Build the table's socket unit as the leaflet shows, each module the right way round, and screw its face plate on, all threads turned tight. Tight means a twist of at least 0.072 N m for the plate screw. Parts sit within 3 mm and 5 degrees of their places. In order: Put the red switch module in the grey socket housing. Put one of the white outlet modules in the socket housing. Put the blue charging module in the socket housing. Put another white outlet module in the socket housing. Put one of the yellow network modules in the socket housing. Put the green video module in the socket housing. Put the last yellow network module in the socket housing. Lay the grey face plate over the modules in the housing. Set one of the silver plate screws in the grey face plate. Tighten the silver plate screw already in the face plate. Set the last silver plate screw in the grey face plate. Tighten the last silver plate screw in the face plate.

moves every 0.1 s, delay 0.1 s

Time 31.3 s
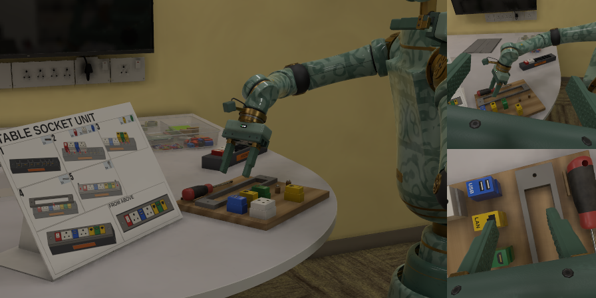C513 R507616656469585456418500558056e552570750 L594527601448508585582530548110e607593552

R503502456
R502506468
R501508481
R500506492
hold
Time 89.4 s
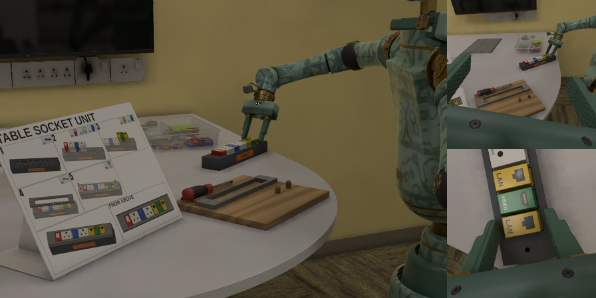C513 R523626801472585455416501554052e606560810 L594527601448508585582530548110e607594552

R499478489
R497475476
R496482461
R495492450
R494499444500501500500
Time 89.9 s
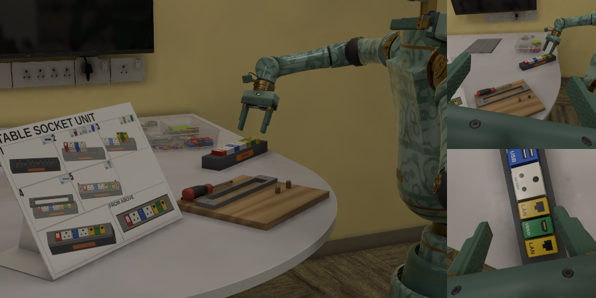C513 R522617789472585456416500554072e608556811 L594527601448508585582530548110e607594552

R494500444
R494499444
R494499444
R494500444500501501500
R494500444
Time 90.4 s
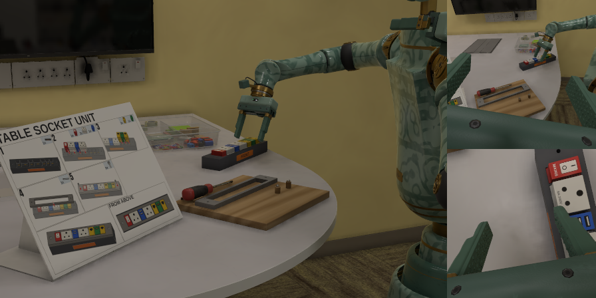C513 R518617759472585456416500555072e602560809 L594527601448508585582530548110e607594552

R494499443
R495499443e470509484
R495499444500501500500
R494499444
R494500444
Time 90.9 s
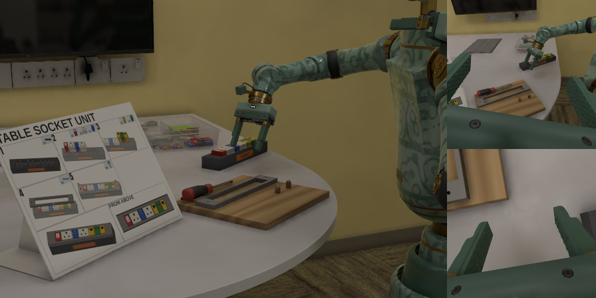C513 R515617730471585457417500556072e588566801 L594527601448508585582530548110e607593552

R495500444
R495499444500501500500
R495499444
R494499444
R494499444
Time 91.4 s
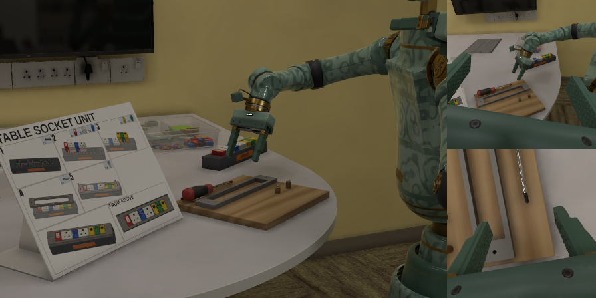C513 R512617700471586458418500557072e570572785 L594528601448508585582530548110e607594552

R495500448500501500500
R496502454
R497504466
R499508478
R500507489
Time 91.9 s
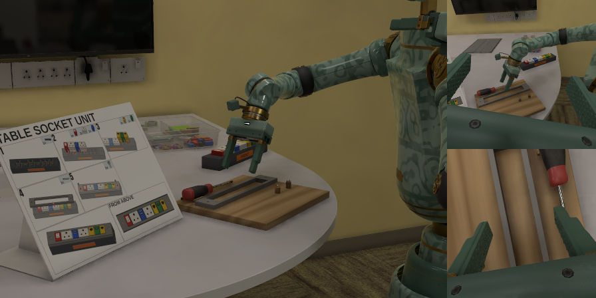C513 R509618677470586458418500558072e558574765 L594528601448508585582530548110e607594552

hold
hold
hold
R500507501
R500515500
R500520500
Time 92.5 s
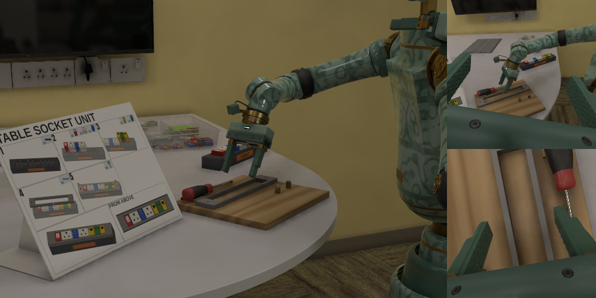C513 R509621675470586458418500558072e558576763 L594527601448508585582530548110e607594552

R501520500
R501518501
R501513500
R500507500
hold
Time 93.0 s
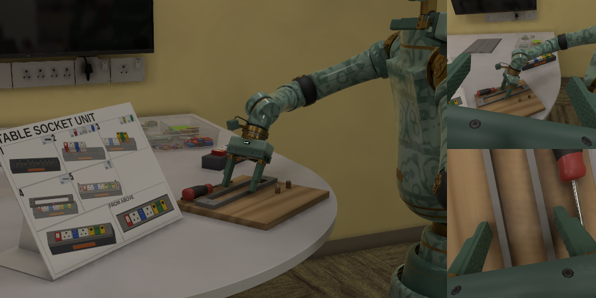C513 R509630675470586458418500558072e560581762 L594528601448508585582530548110e607594552

hold
R501499500499500500460
R501499500499500500460
R501500501500500500460
R500500500500500500490
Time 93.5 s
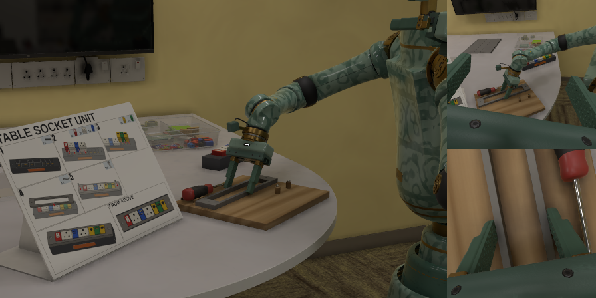C513 R509631675470585457418500558057e560582762 L594528601448508585582530548110e607594552

R500500500500500500490
R500500500500500500490
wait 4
R500491500
R500482501
R500468504
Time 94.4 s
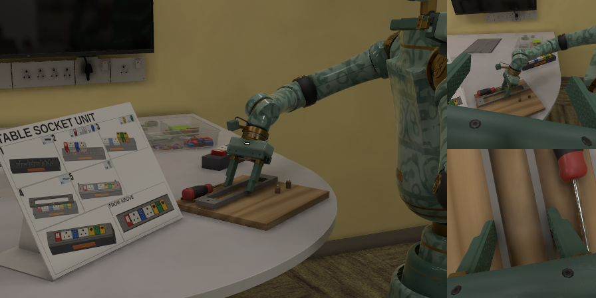C513 R509629675470586457418500558057e560581762 L594528601448508585582530548110e607594552

R501462510
R500471526
R499486542500499500500
R499496553
R500499556
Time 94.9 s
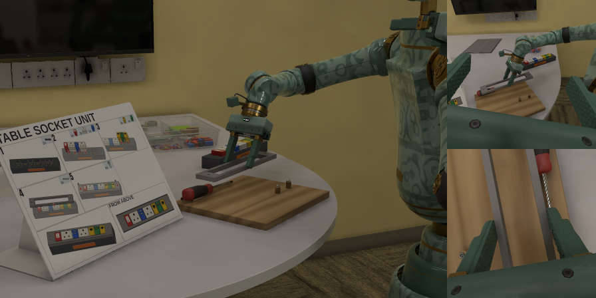C513 R509617688471586457418500557057e561573772 L594528601448508585582530548110e607594552

R500500556500499500500
R500500556
R500500556
R501500556
R500500555
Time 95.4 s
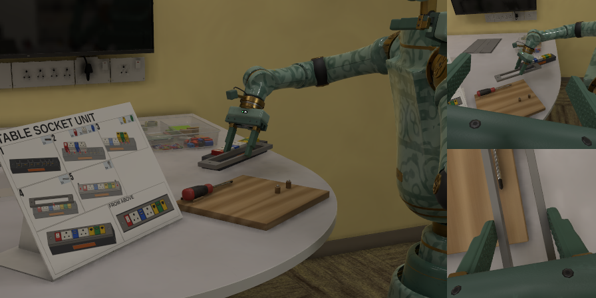C513 R509617717471585457417500556057e575570791 L594528601448508585582530548110e607594552

R500500555501499500500
R500500555
R501500555500499500500
R500500556
R500499556
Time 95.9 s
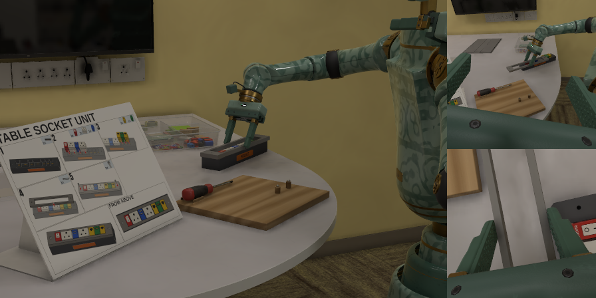C513 R509617746472585456416500554057e588566802 L594527601448508585582530548110e607594552

R500500555
R501500553501499500500
R500500548
R500501540
R500506527
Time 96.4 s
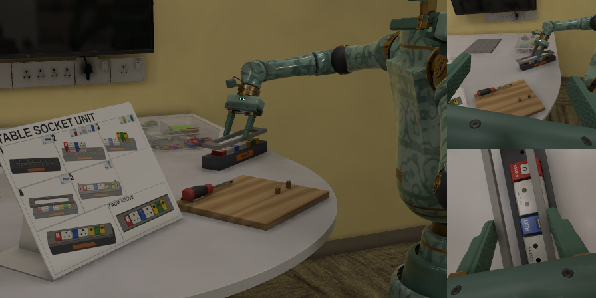C513 R509618773472585456415500553057e596562806 L594527601448508585582530548110e607594552

R501509515
R501506506
hold
hold
hold
hold
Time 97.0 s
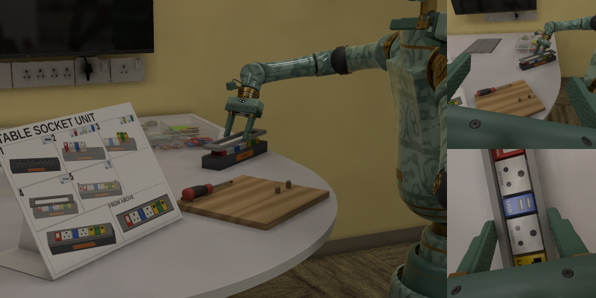C513 R509621779472586457416500554057e596563806 L594527601448508585582530548110e607594552

hold
R500499499
hold
hold
R501499500
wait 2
R501500500499500500500
R501502500
R501503500
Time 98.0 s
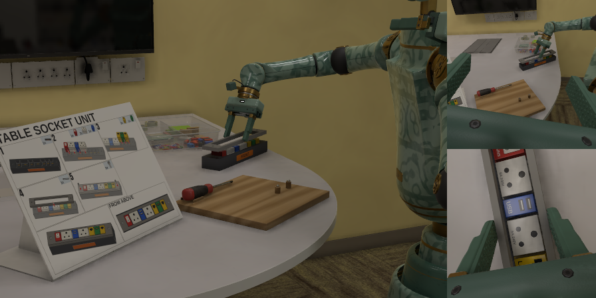C513 R509621779472585456416500554057e596563806 L594528601448508585582530548110e607594552

R501504500
R501505501
R501505501
R500505500
R500505500
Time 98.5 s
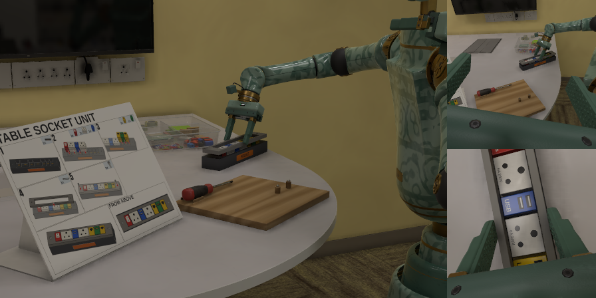C513 R509624779472585456416500554057e596564806 L594528601448508585582530548110e607594552

R501505500
R501504500
R501504500
hold
hold
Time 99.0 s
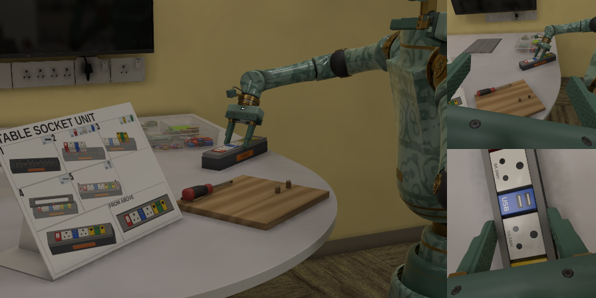C513 R509626779472585456416500554057e596565805 L594527601448508585582530548110e607594552

hold
R500499500
hold
hold
hold
R501500500500500500513
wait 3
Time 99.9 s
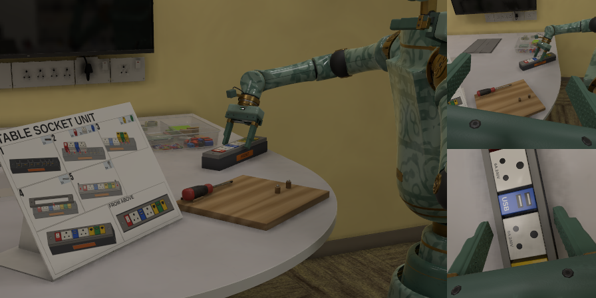C513 R509627779472585456416500554070e596565805 L594527601448508585582530548110e607594552

R500499500
R500493500
R501486498500499500460
R504480487501498500460
R507479473502497499461
R513487456504494497500
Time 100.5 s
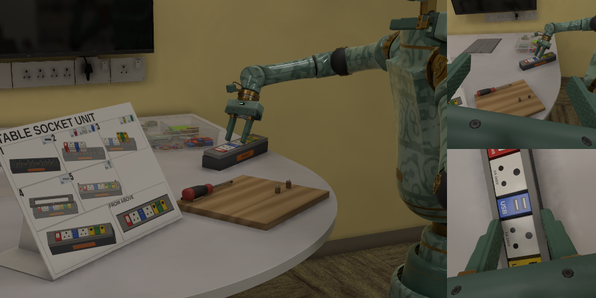C513 R509621778472585456415499553032e596563806 L593527601448508585582530548110e607594552

R513493451507492496500
R513500448507491496500
R513501448507491496500
R514500448508490496500
R514500449508490497500
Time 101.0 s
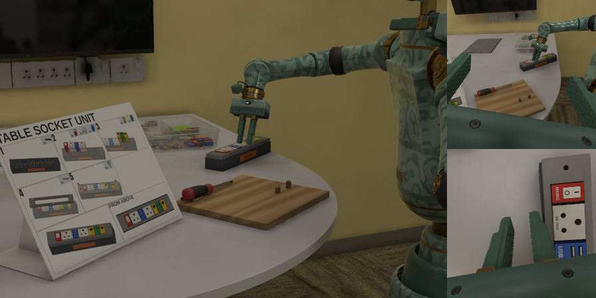C513 R516619753483591463409500541020e591563803 L594528601448508585582530548110e607594552

R513500449508491497500
R513500449508491497500
R513500448508490497500
R513500448508490498500
R513499449508491498500
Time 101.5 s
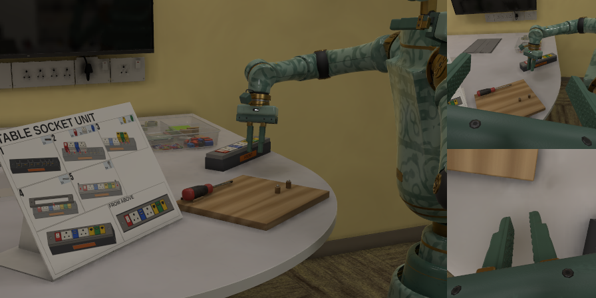C513 R523619726494597475403500524020e575565793 L594528601448508585582530548110e607594552

R513499449508491499500
R513499449508490499500
R513500449508490499500
R513499449508491499500
R513500450508491500500
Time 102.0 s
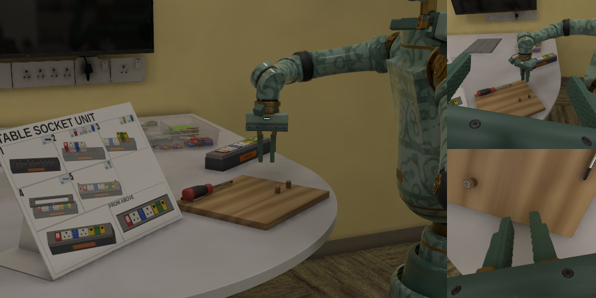C513 R529619699499600490400500507020e558564771 L594528601448508585582530548110e607594552

R511503455506493500500
R509506462503496500500
R507510475501498500500
R504513486
R502510494
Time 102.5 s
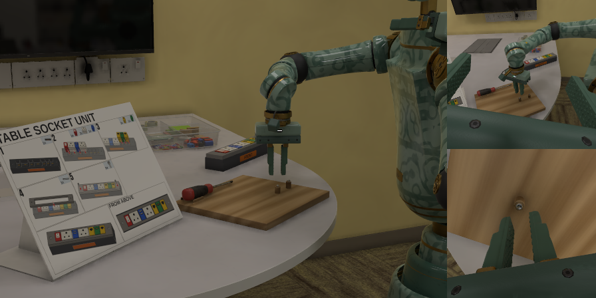C513 R534622678501600500400501497020e550563748 L594528601448508585582530548110e607594552

hold
hold
hold
R500500501500500500493
R499503501
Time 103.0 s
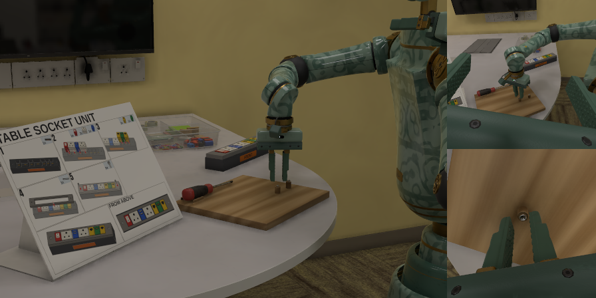C513 R535624676500600500400500496017e550565747 L594528601448508585582530548110e607594552

R499505501
R500505501
R501505501
R501506501
R500506500
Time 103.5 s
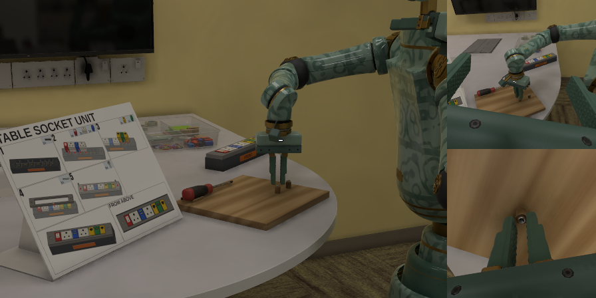C513 R535627677500600500400500496013e550566747 L594528601448508585582530548110e607594552

R500505500
R501505500
R500500500
hold
hold
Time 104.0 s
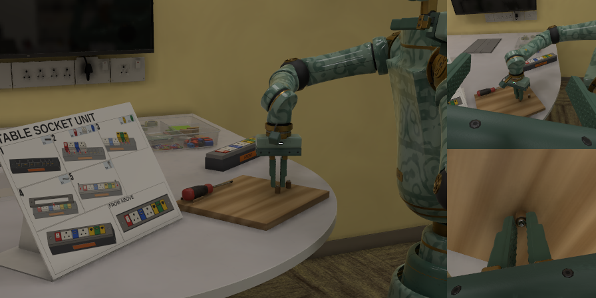C513 R534628677500600500400500496013e550567747 L594528601448508585582530548110e607594552

R501500500
hold
hold
R501499500
R501499500500500500487
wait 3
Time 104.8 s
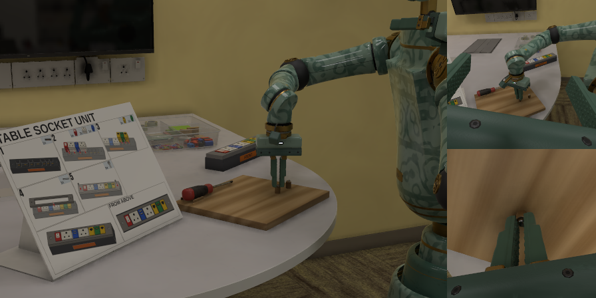C513 R535628677500600500400500496008e550567747 L594528601448508585582530548110e607594552

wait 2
R500492500
R500484501
R500474502
R498470506
R489477519500502500500
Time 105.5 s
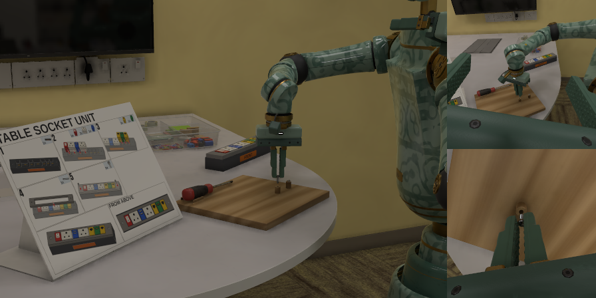C513 R534621677500600500400500496008e550563748 L594528601448508585582530548110e607594552

R481489535500505500500
R476496545500506500500
R475499547500506500500
R475500547501507500500
R475500547501507500500
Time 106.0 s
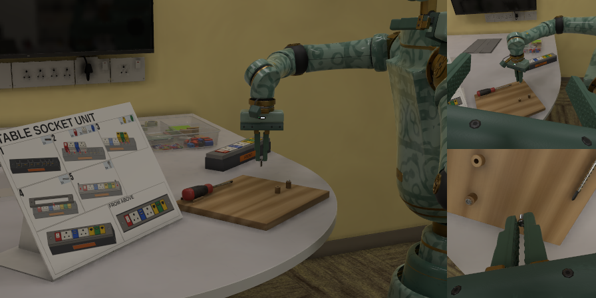C513 R524616697500600499400500505008e553557761 L594528601448508585582530548110e607594553

R475500546501507500500
R475500547500507501500e511500522
R475499547500507501500e511501520
R475500547501507500500
R475500546501507500500
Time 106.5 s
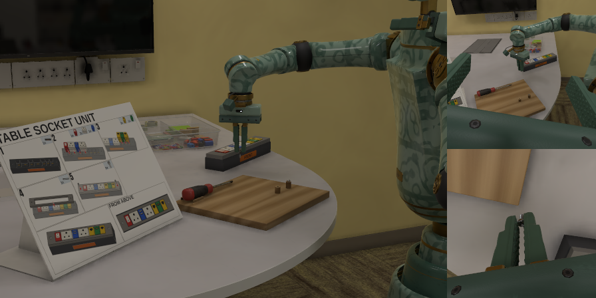C513 R510616721500600499402500518008e559556774 L594527601448508585582530548110e607594553

R476500546500507501500
R476499547500507501500
R476499546501506500500
R478500541501505500500
R482502533501504501500
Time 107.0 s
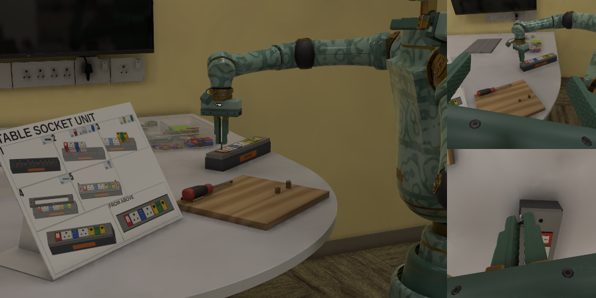C513 R497616746501600500405501530008e561555779 L594527601448508585582530548110e607594553

R489507521501503501500
R494510511
R498508504
hold
hold
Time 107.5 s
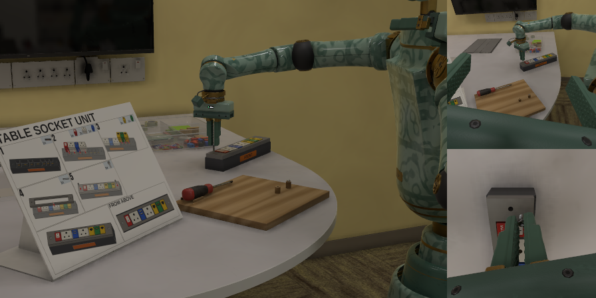C513 R493619754500600500406500533008e561556778 L594528601448508585582530548110e607594553

hold
hold
R502500498
R503500496
R504500495
R504500495
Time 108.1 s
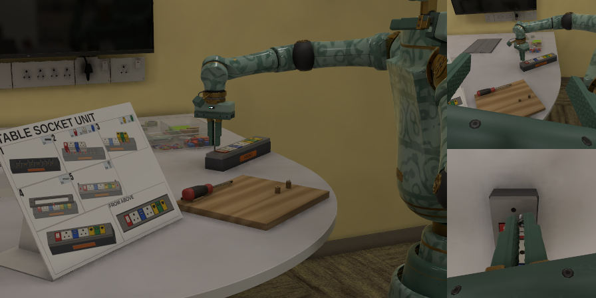C513 R494619753499600501406499533008e561556778 L594527601448508585582530548110e607594553

R504501495
R503501496
R502501497
R501502499
R501504500
